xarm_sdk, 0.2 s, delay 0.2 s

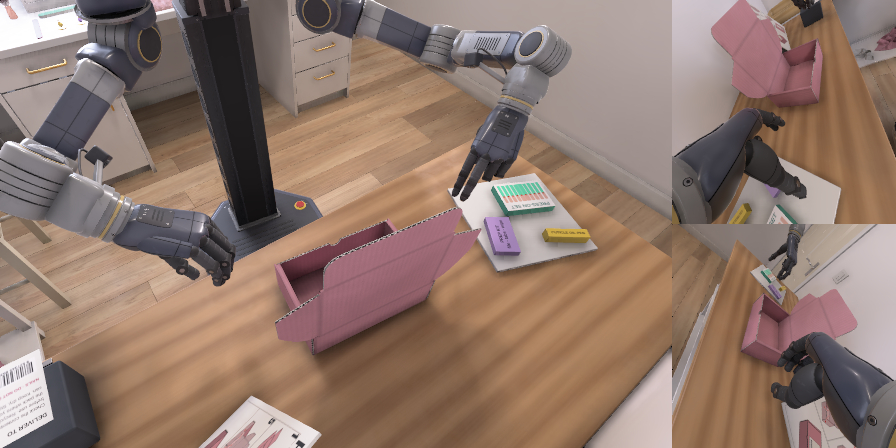R 572 -220 153, 22 12 -97, 27 95 18, 26, tips 15 26 124, 22 67 125, 5 67 125, -13 68 121, -28 70 109. L 565 292 122, -6 -6 -100, -55 83 -2, 96, tips 15 10 124, 23 -103 125, 6 -104 126, -10 -40 66, -21 -39 59. Base. Camera 930 -203 639, -55 31 -77, 46 89 2
right.set_servo_cartesian([571.9, -219.6, 152.8, 169.5, 9.9, 162.4])
right.set_gripper_position(231)
right.move_thumb(15.4, 25.9, 123.9)
right.move_index(21.6, 67.2, 125.1)
right.move_middle(4.6, 67.0, 124.9)
right.move_ring(-12.8, 67.9, 121.4)
right.move_little(-27.6, 69.9, 109.2)
left.set_servo_cartesian([565.1, 292.0, 121.9, -178.9, -4.9, -146.5])
left.set_gripper_position(850)
left.move_thumb(14.8, 9.8, 123.7)
left.move_index(23.3, -103.1, 125.0)
left.move_middle(5.9, -104.0, 125.7)
left.move_ring(-10.1, -39.7, 66.5)
left.move_little(-21.0, -38.9, 59.3)
base.move(0.0, 0.0, 0.0)

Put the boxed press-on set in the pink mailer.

right.set_servo_cartesian([572.0, -219.5, 152.9, 169.5, 9.9, 162.4])
right.set_gripper_position(227)
right.move_thumb(15.4, 26.0, 123.9)
right.move_middle(4.6, 66.3, 124.9)
right.move_ring(-12.8, 68.1, 121.5)
right.move_little(-27.5, 70.1, 109.2)
left.set_servo_cartesian([585.7, 383.5, 112.2, -180.1, -2.4, -126.8])
left.move_thumb(14.7, 9.8, 124.0)
left.move_index(23.3, -103.4, 125.8)
left.move_middle(6.0, -103.8, 125.7)
left.move_ring(-10.2, -39.8, 66.4)
left.move_little(-20.7, -38.9, 59.3)
